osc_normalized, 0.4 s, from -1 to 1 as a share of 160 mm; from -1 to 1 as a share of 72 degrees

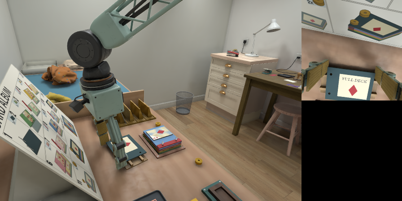R 805 -638 824, -10 -1 -99, 11 -99 0, 125. Base. Camera 927 -168 1218, -45 -80 -40, -88 48 3

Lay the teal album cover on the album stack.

[-0.006, -0.001, 0.069, 0.000, 0.000, 0.000, -0.39, 0.000, 0.000, 0.000]
